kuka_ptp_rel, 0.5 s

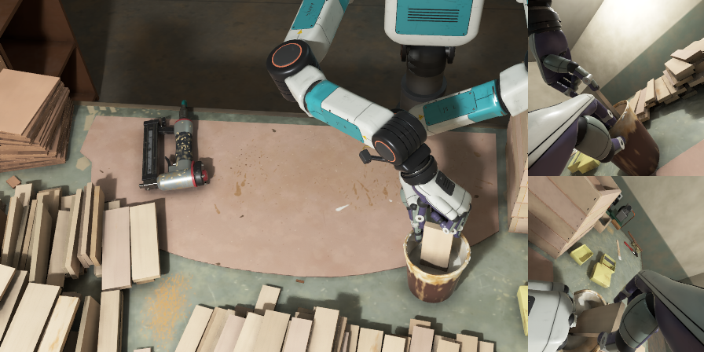R joints 85 18 -70 71 85 -67 -32, 643 34 209, 18 -6 -98, 22 97 -2, 30, tips 14 9 123, 15 74 123, 7 34 77, -8 29 70, -17 30 62. L joints 98 8 -120 100 29 -95 126, 592 -6 112, 46 16 -87, -82 -30 -49, 3, tips 15 -39 122, 21 -61 122, 5 -53 123, -13 -55 120, -28 -67 107. Torso joints 382. Camera 1421 -68 1323, -61 -18 -78, -17 98 -10

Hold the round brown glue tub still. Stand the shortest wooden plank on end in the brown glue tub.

R: PTP_REL {A1 -4.10, A2 0.27, A3 -2.30, A4 -0.32, A5 -1.57, A6 4.76, A7 -1.46}
R: GRIP(14.8)
R: SET_middle({middle_x 0.1, middle_y -0.1, middle_z 0.9})
R: SET_little({little_x -0.8, little_y 0.8, little_z 1.3})
L: GRIP(0.0)
